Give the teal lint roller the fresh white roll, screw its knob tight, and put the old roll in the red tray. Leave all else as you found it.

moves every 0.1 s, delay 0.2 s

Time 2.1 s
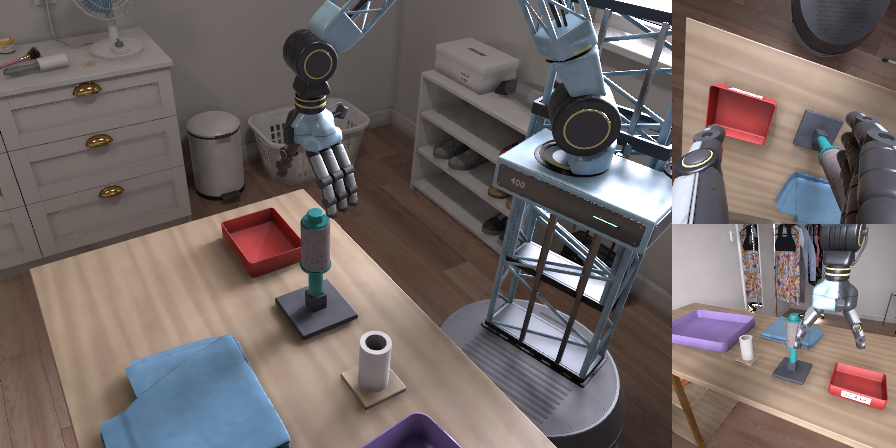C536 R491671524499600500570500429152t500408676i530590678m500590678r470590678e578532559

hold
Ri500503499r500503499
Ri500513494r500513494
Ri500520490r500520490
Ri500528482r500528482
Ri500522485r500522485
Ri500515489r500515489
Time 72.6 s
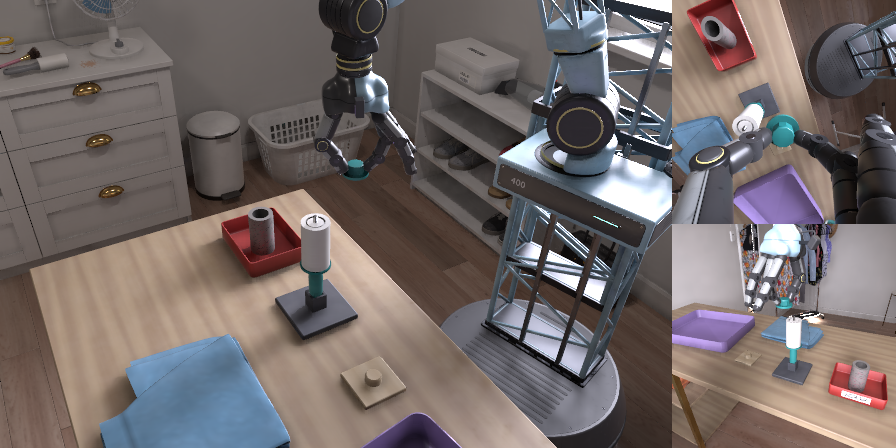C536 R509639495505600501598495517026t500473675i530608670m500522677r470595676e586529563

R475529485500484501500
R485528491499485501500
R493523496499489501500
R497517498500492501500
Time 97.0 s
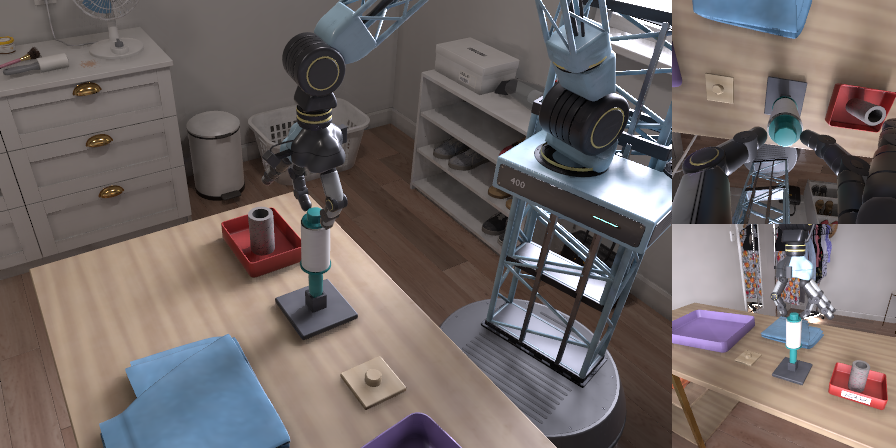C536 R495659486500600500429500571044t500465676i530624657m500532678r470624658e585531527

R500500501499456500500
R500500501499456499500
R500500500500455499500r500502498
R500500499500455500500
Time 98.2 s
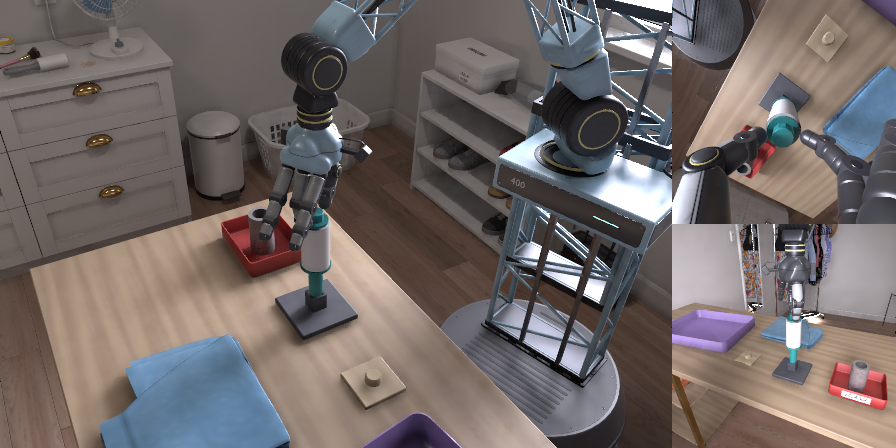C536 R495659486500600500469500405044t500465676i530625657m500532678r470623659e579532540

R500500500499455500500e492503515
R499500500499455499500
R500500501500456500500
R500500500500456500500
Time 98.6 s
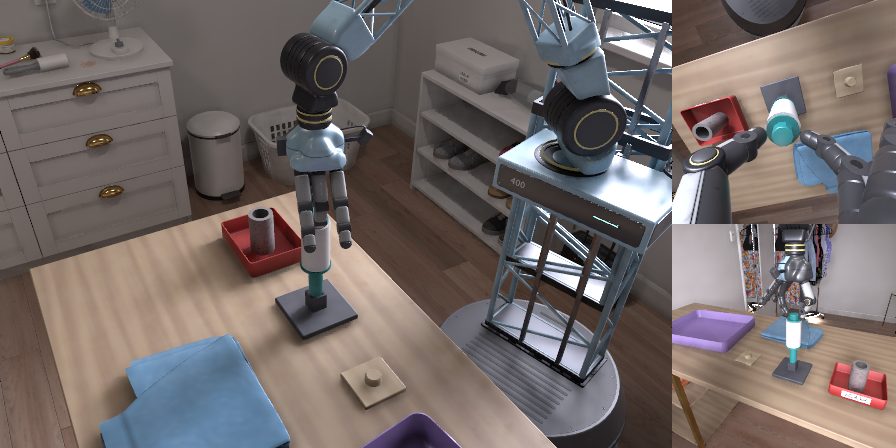C536 R495659486500600500536500407044t500465676i530625657m500532678r470623659e576533546

R500500500500455500500
R499500501500455500500
R500501500500455499500
R501501499500455499500
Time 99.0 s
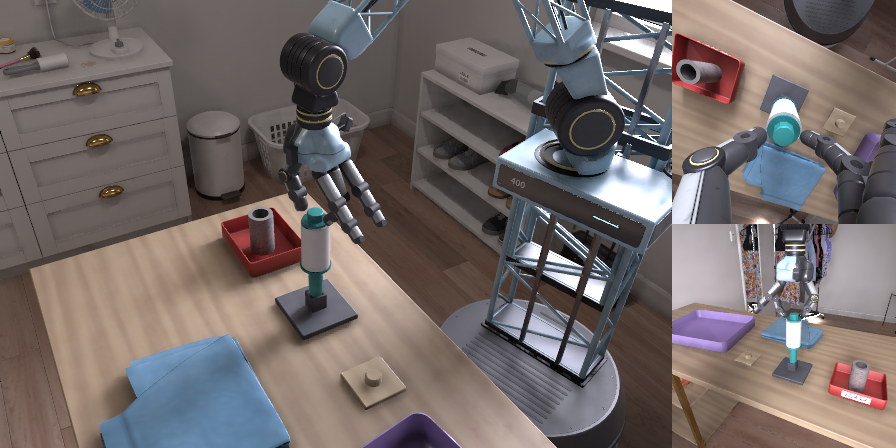C536 R494659486500600500587500450044t500465676i530625657m500532678r470623659e573534551

R500501500499454500500t500502500m500497500r500502498
R500501500499453500500t500501500m500497499e488508520
R500501500500456500500t500505499i500498501m500492498r500500499
R499501500500471500500t500502500i500500499m500498500r500502498
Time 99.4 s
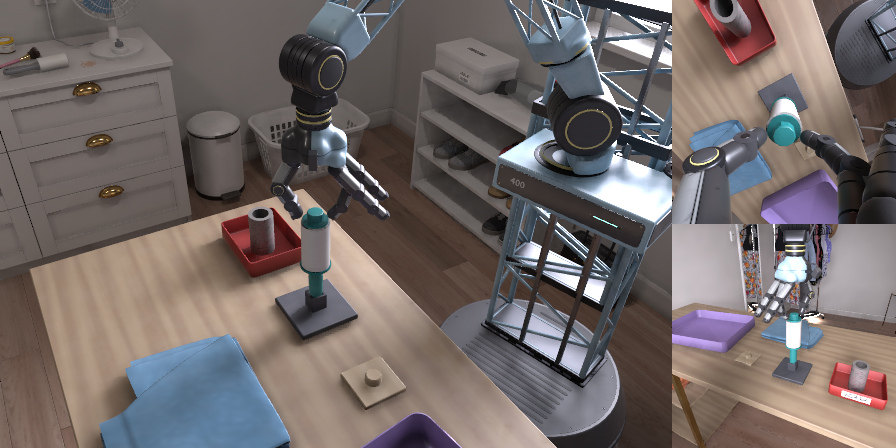C536 R495660486500600500599500517042t500466676i530625657m500531678r470622659e569537558

R500501499t500505500i500501499m500496500r500503497
R501501500t500507500m500497501
Rt500510500m500496500
Rt500504500m500496500
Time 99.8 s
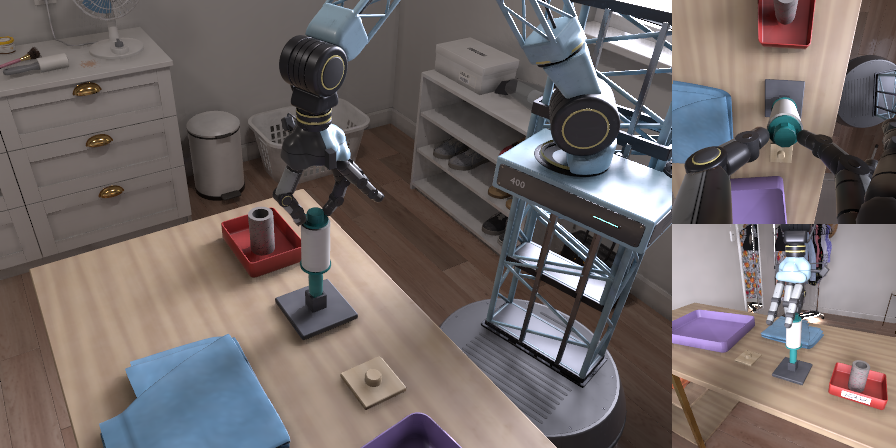C536 R495660486500600500587500550035t500469676i530625657m500527678r470620661e566539561

Rt500499500m500495500
R500501500500502500500t500503499i500499501m500494499
R500502500500518500500t500510497i500494505m500486496r500501499
R499502500500537500500t500516495i500493506m500479492r500497503
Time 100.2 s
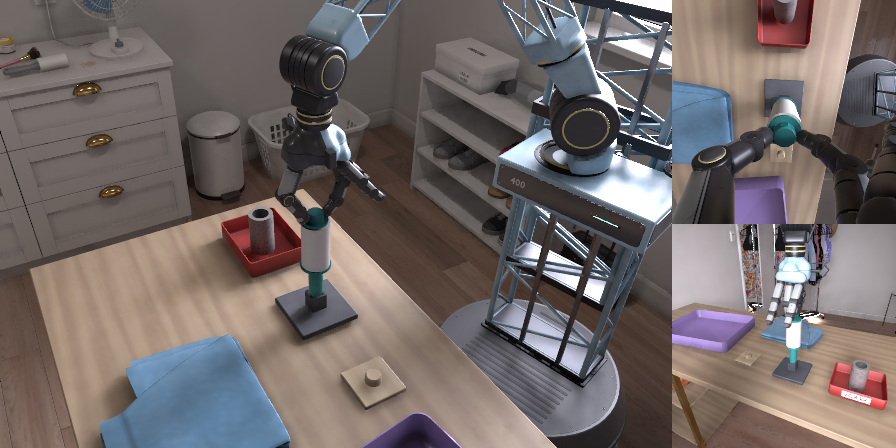C536 R495660486500600500587500550030t500473676i530625657m500526678r470620661e567539561

R499502500500546500500t500516494i500493506m500478491r500493505
R499502501500548501500t500516495i500492506m500477492r500492506
R500502501501548501500i500492506r500493505
R500502500501547501500t500515495i500492506r500492505
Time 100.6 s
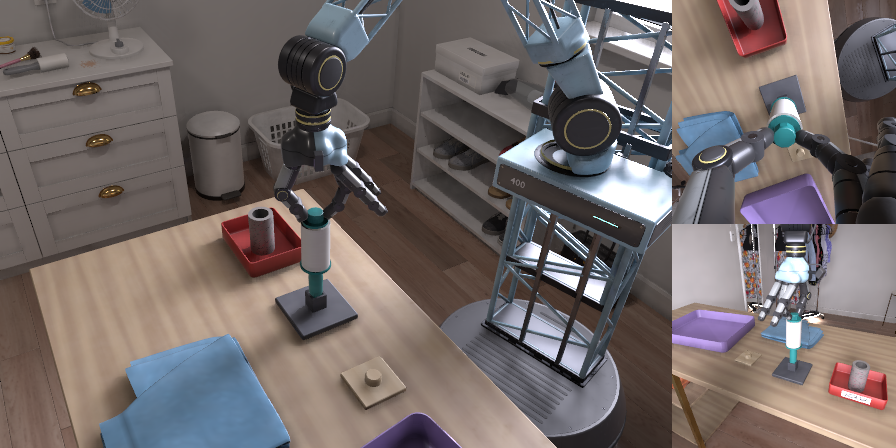C536 R494660486501600500600499499026t500475675i530618662m500524677r470615665e570536554

R500502501500546500500i500492505r500493504
R500502501500545500500i500492505r500494504
R501502500501545500500i500492505r500493504
R501502500501546501500i500492505
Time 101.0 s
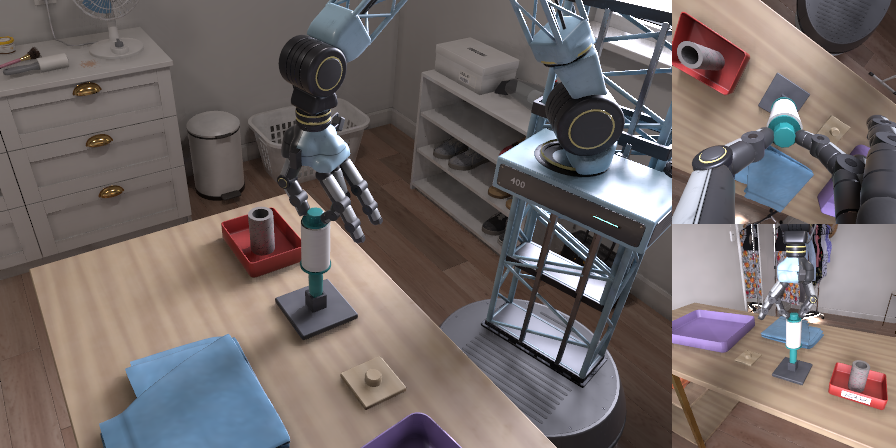C536 R494660486500600500576499435026t500475676i530608669m500524677r470606671e574534548

R501502500501546501500m500478492r500497501
R501502500501546500500i500497502r500498501
R501502500501545500500i500499500r500497501
R501502500501545500500e505499491
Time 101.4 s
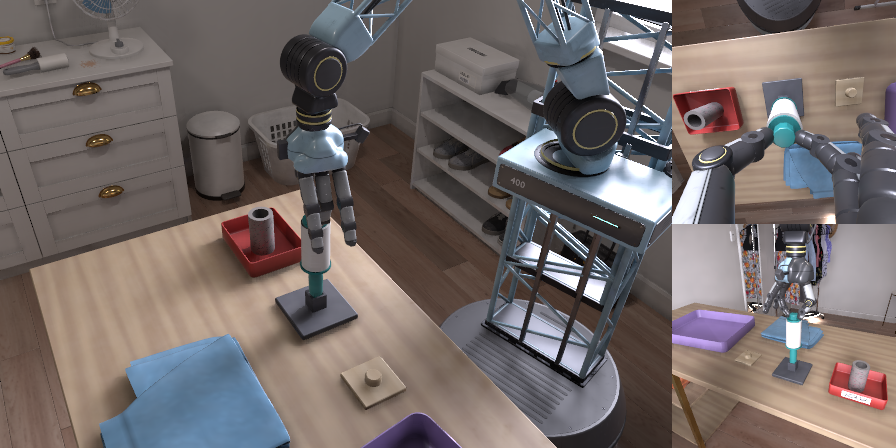C536 R495660486500600500519500402026t500475676i530600675m500524677r470600674e577532542

R501502500500546500500
R501502500500546500500i500498501r500497501
R502502499501546500500
R502502499501545500500i500497501
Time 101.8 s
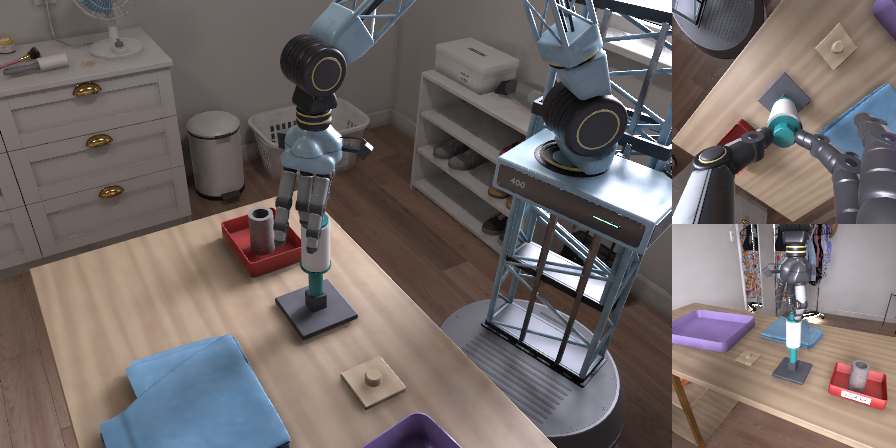C536 R495660487500600499453499412026t500475676i530599674m500524677r470597675e580532538

R502502499501545500500
R502502499501546499500
R501502499500546499500i500498501
R501502499500545500500
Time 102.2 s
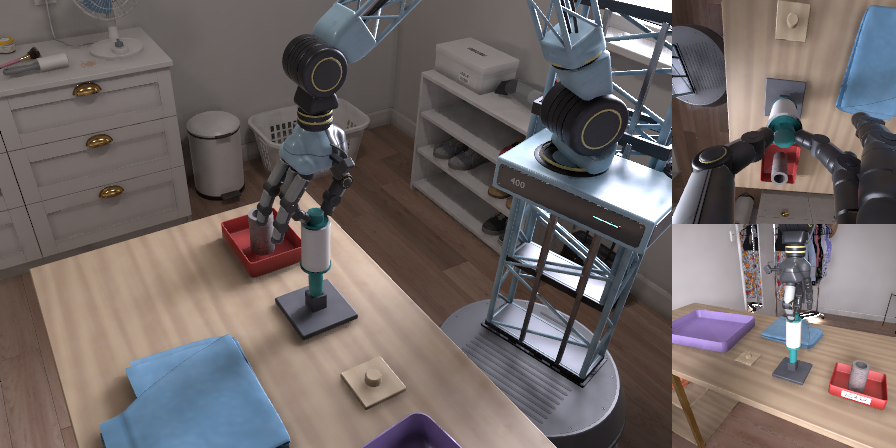C536 R495660486499600500408500461026t500475676i530596676m500524677r470595676e582531533

R502502499501545500500
R501502499501546500500
R501502499500546500500
R501502499500546500500
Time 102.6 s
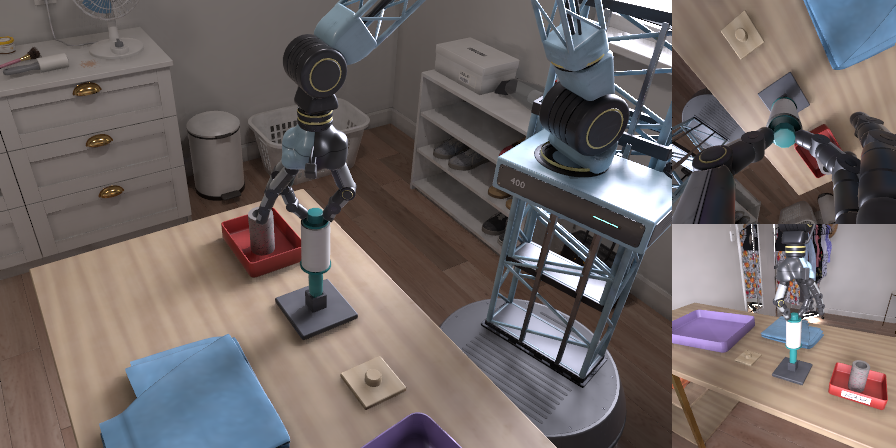C536 R495660486500600500404499527025t500475676i530594677m500524677r470595676e585531528

R501502498500546499500e501501492
R501502498500545499500
R500502499500545500500
R500502499500546500500
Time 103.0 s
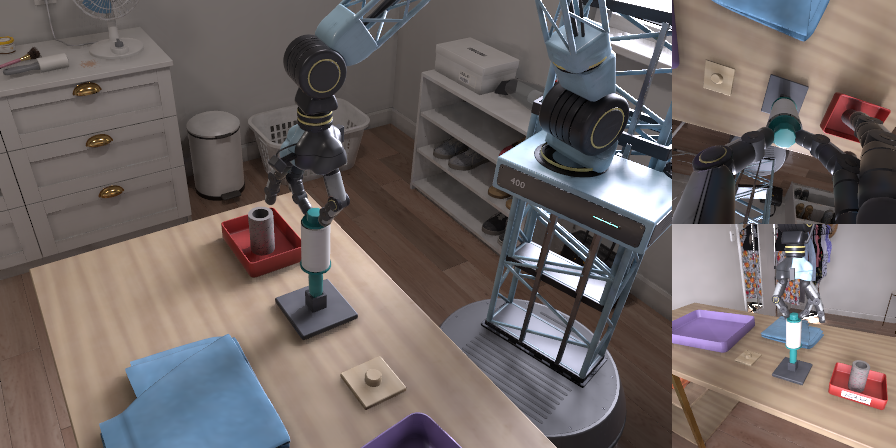C536 R495660486500600500442500582025t500475675i530594677m500524677r470595676e586531525

R500502499500546500500
R500502499500545500500
R501502499500545500500
R500502499500546500500t500514495m500478493
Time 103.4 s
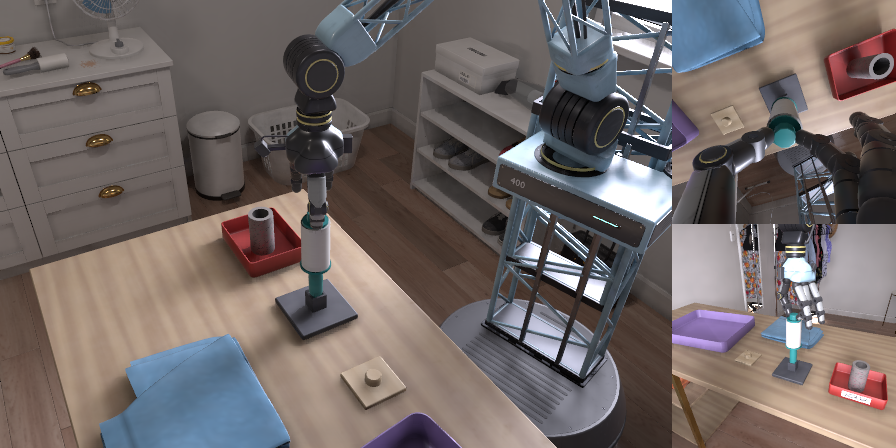C536 R495660486500600500506500600025t500475675i530594677m500524677r470595676e588532520

R500501499500534500500t500507498m500489497
R501500499500516500500t500499500m500500501
R501499500m500501500
Rt500499500
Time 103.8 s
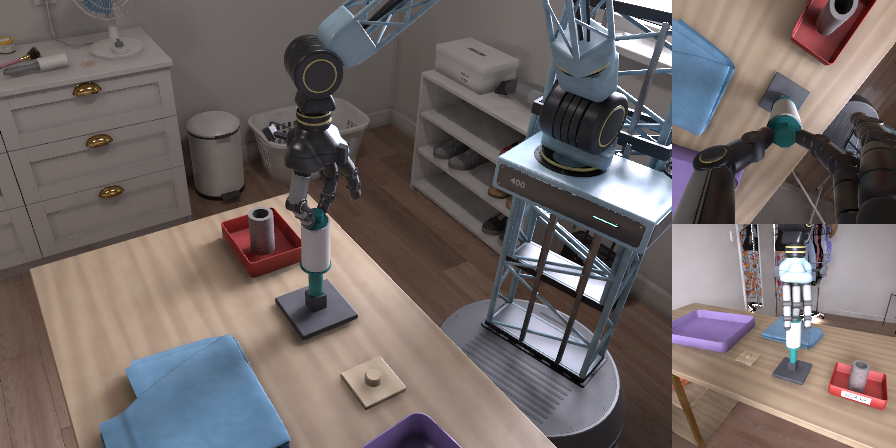C536 R495660486500600500558500582026t500475676i530594677m500525678r470595676e590532516

R500500499m500500499
Rt500499500m500501500
Rt500494500i500504498m500505500r500504498
R501499500500488500500t500491500i500516491m500508500r500515492
R501499500500470500500t500493500i500523486r500520488
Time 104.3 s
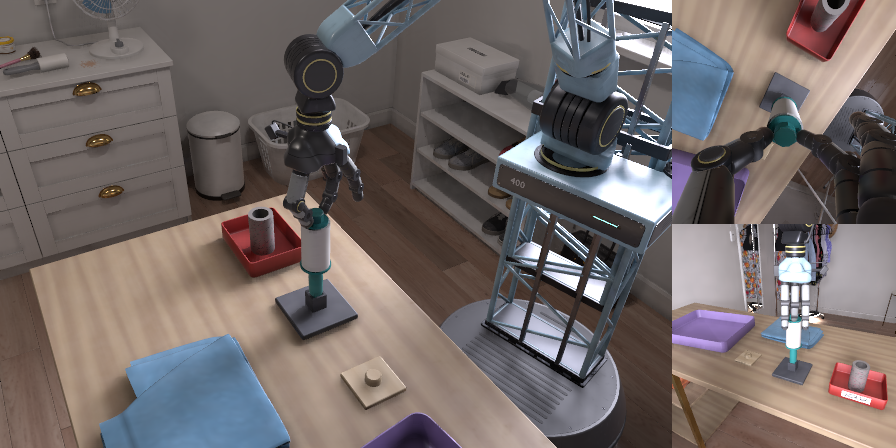C536 R495660486500600500559500581031t500473676i530594677m500527678r470595676e590532516

R500499501500458500500i500522486m500503500r500520488
R500499501500455500500i500516489m500499500r500516489
R500500500500455500500i500509493r500510492e494498514
R500500500499455499500i500505496m500499500r500505495
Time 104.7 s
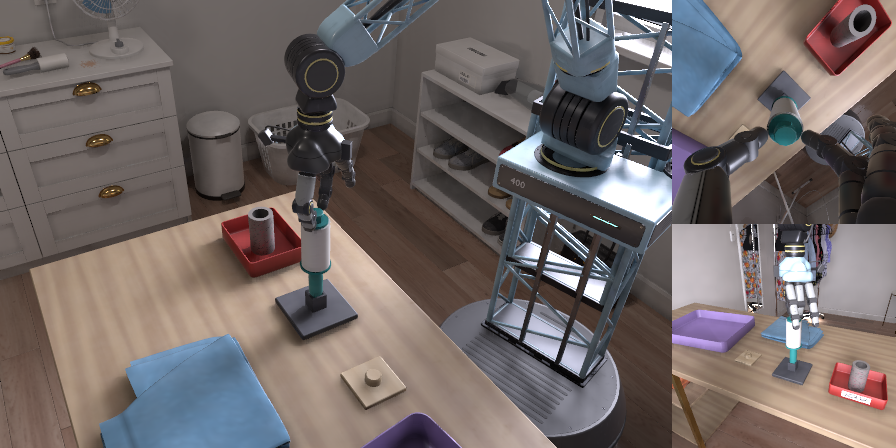C536 R495660486500600500516500599045t500466676i530617663m500534678r470617664e589531520

R500500501499456499500r500503497
R500500500500456500500r500505496
R501500499500455500500r500505496
R500500500499455499500r500504496
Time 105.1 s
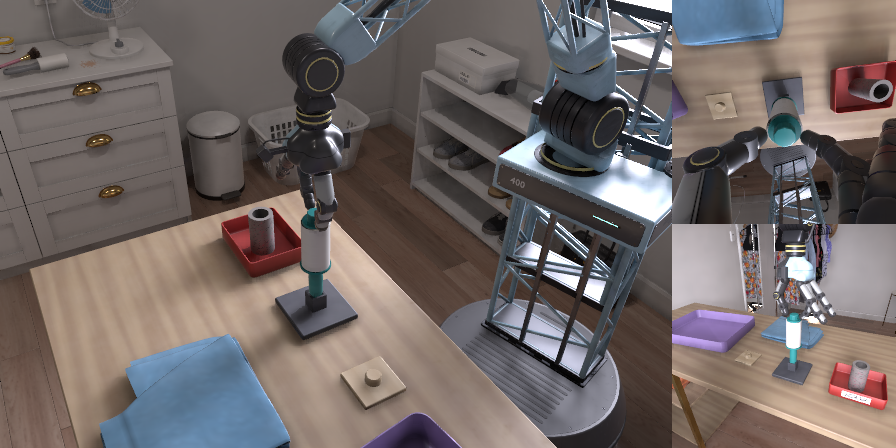C536 R495660486500600500451500587044t500465676i530624657m500533678r470620661e586531525

R500500501499456499500i500500499
R500500501500456500500
R500500500500455500500i500501499r500504496
R500500500499455500500i500505496
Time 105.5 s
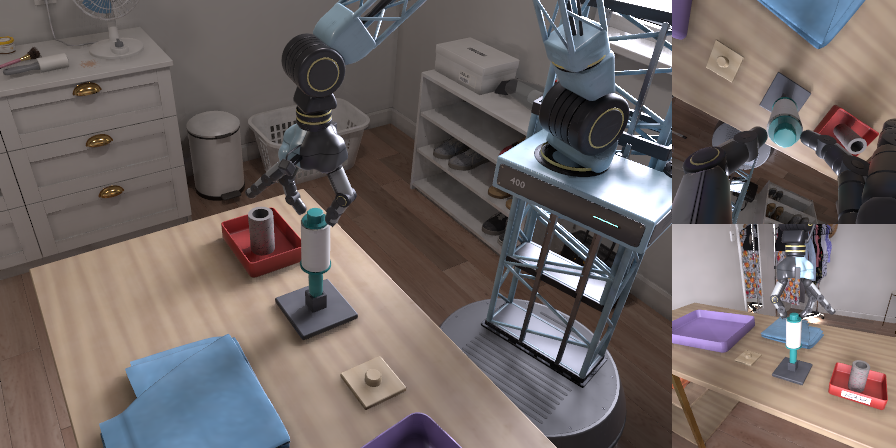C536 R495660486500600500407500537044t500465676i530623659m500533678r470622660e584531529

R500500500499456500500i500505496
R500499501500456500500i500503497
R500500500500455499500
R500500500500455499500
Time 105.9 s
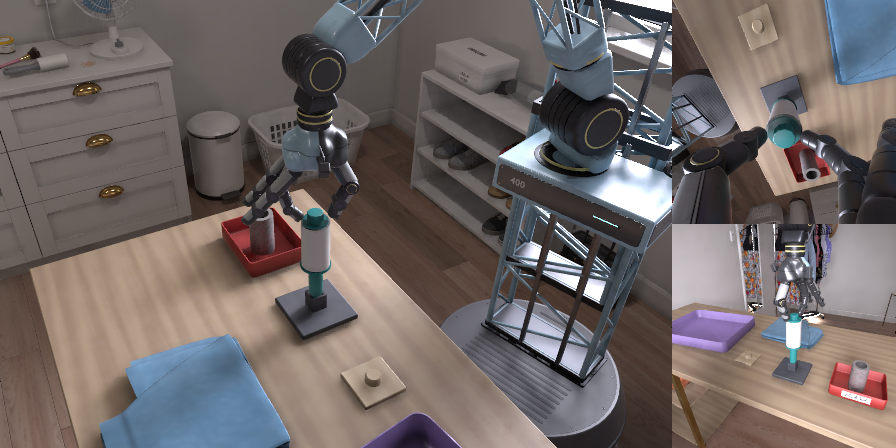C536 R495660486500600500405500470044t500465676i530625657m500533678r470622660e583531533

R500500500500455500500i500503497e494502513
R500500500500456500500
R500500501499456499500
R500500500499455499500
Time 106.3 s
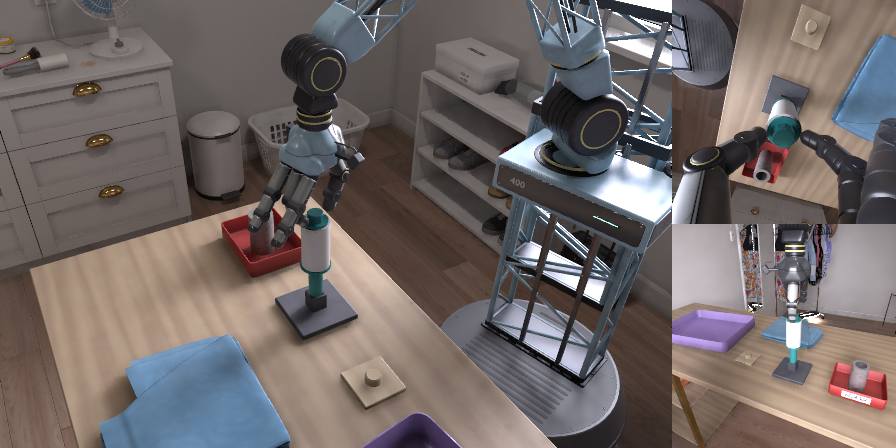C536 R495660486500600500445500416044t500465676i530622659m500533678r470622659e580532538

R500500500500455500500
R500500500500456500500
R500500500500456500500i500503497
R499500501499455500500
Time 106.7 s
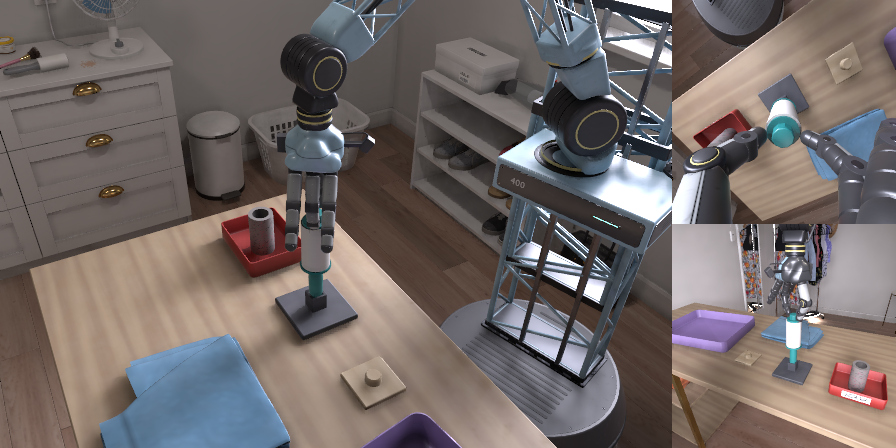C536 R495660486500600500510500400044t500465676i530623659m500533678r470622659e578532543

R500500501499455500500
R500500500500456499500
R500500500500456500500e490505515
R500500500500455500500
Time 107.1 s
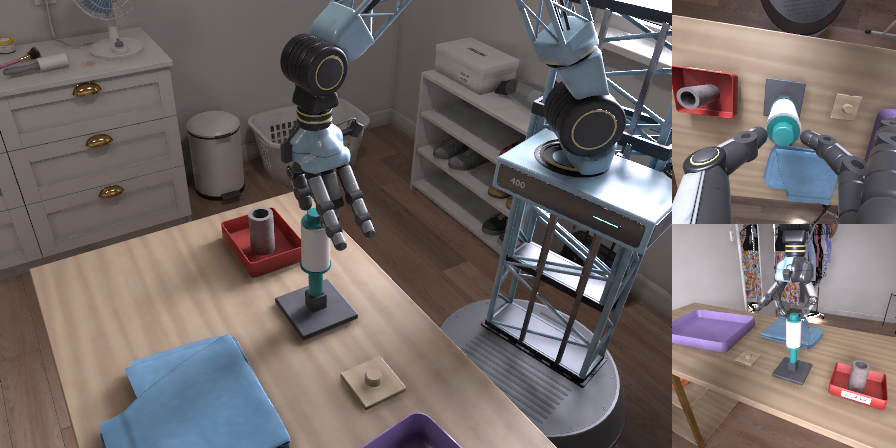C536 R495660486500600500570500429044t500465676i530622659m500533678r470622659e575534548

R500500501500455500500
R500501499500454499500
R500501499499453499500t500503500i500502498m500497500r500503497
R500501501499453500500t500503499m500496499r500502498
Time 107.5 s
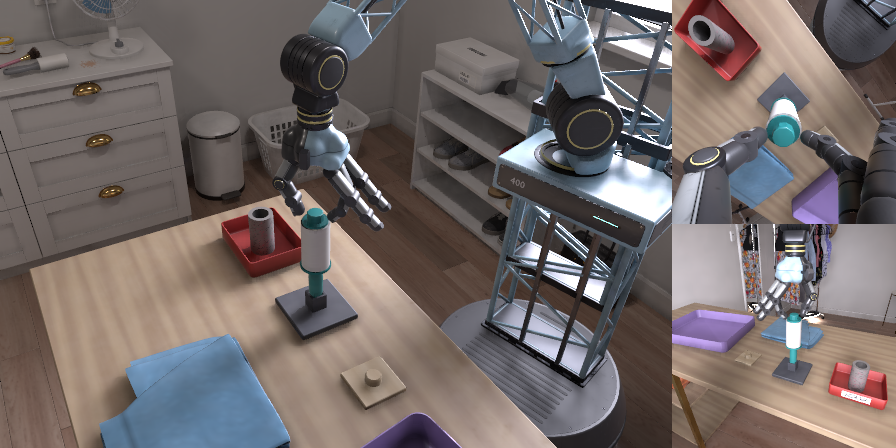C536 R495660486500600500599500489044t500465676i530622659m500533678r470622659e571536554

R500501501500461500500t500501500m500500501r500503497
R500501499500479500500t500503500i500503497m500498500r500503497
R500502499t500506500m500495500
Rt500510500m500491500
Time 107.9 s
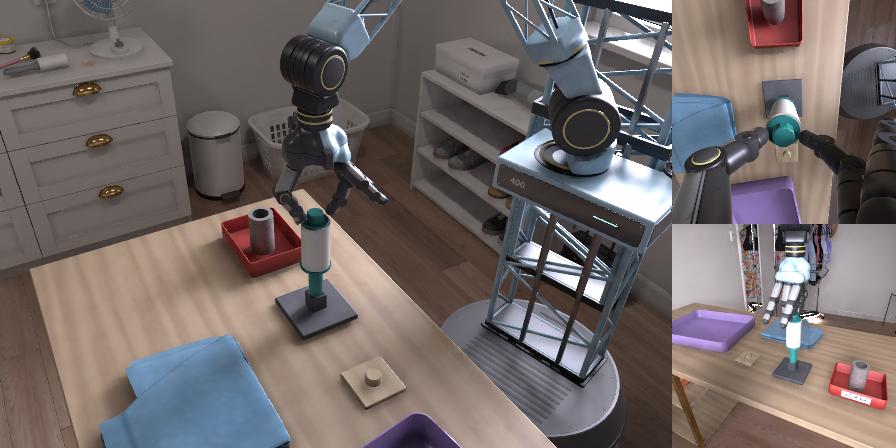C536 R495660486500600500587500549040t500467676i530621660m500531678r470621660e567538560

Rt500501500m500498500
Rt500506498i500502498m500490497r500502498
Rt500511496i500498502m500482493r500498502
R500500500500507500500t500515495i500494505m500477491r500494504
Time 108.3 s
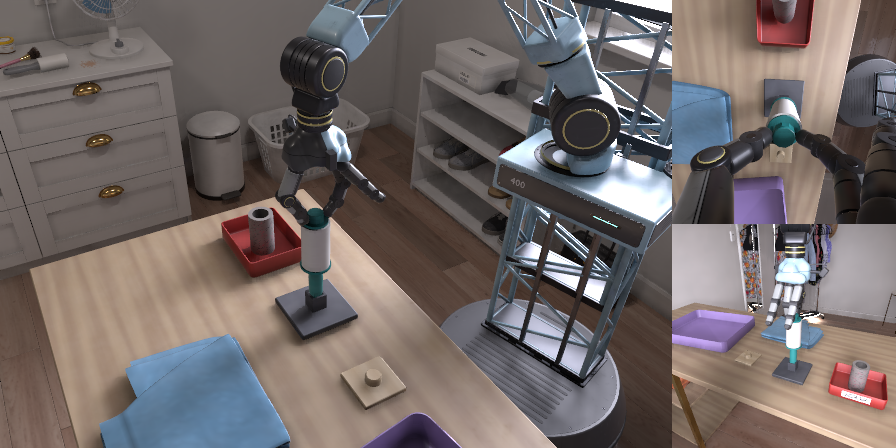C536 R495661486500600500587500550030t500472676i530620661m500526678r470620661e567538560

R500500500500525500500t500514495i500492506r500493506
R500501500500541500500t500514495i500492506m500476491r500493505
R500502500500547501500i500494504r500492505
R500502500501547501500i500494504r500492505
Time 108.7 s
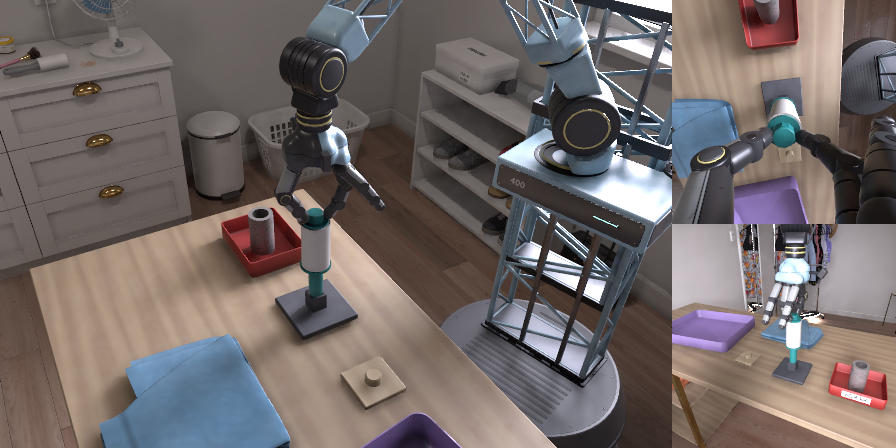C536 R495661486501600500598499518028t500474675i530613667m500525678r470613666e569537556

R500502500501546501500i500495503r500492505
R500502500500546501500i500495503r500492505
R501502500500545501500
R501502500501545500500i500495503
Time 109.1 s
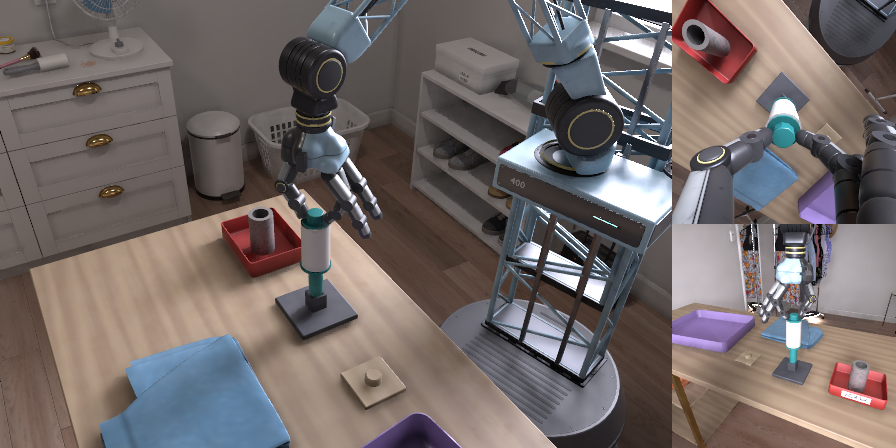C536 R495661486500600500587499450028t500474675i530606671m500525678r470604672e573534549

R501502500501545500500
R501502500501544501500e506497489
R501502500501544501500
R501502500501545500500
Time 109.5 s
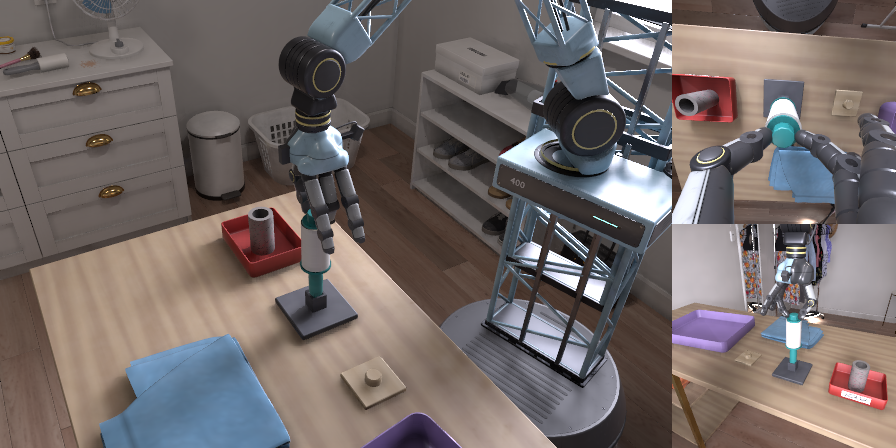C536 R495661486500600499536499407028t500473675i530602673m500525678r470600675e576533544

R502502500501545500500
R502502500502545500500
R502502500502545499500
R502502499501544499500
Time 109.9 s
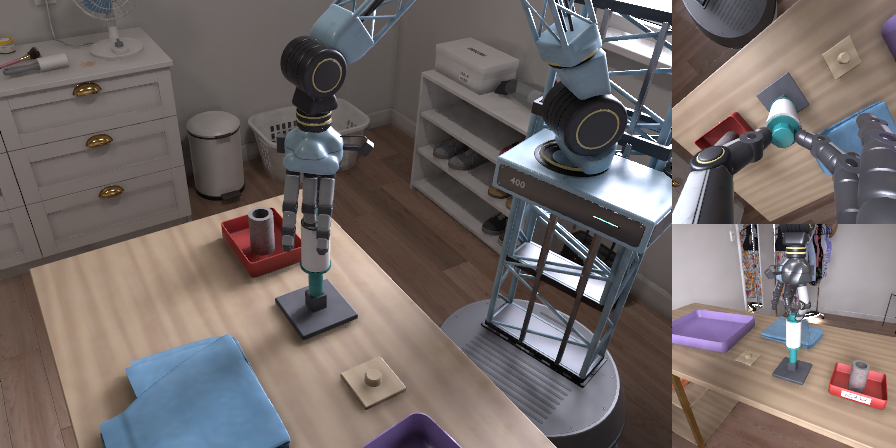C536 R494661486499600499470499405028t500473675i530602674m500525678r470600675e579532539

R502502499501544500500
R502502499501545500500
R502502499501545499500
R502502499501545499500
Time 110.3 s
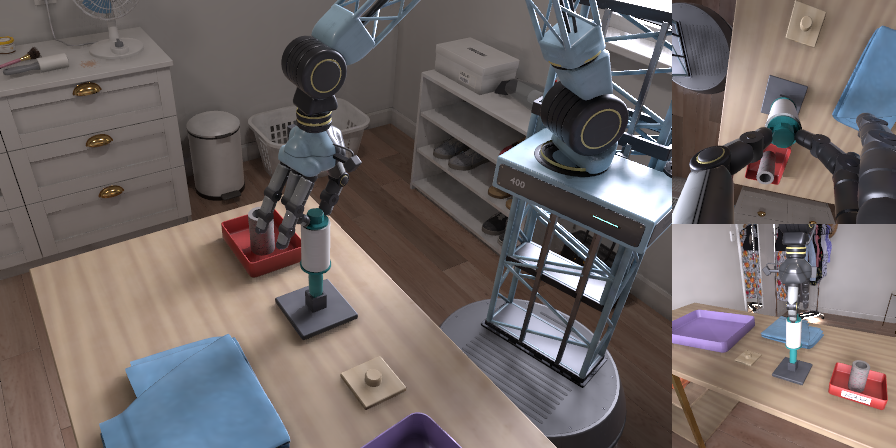C536 R494661486499600500417499445028t500473675i530602674m500525678r470600675e582531534

R502502498501545499500
R502502498500544499500
R502502498500544499500e501501492
R502502498500545499500
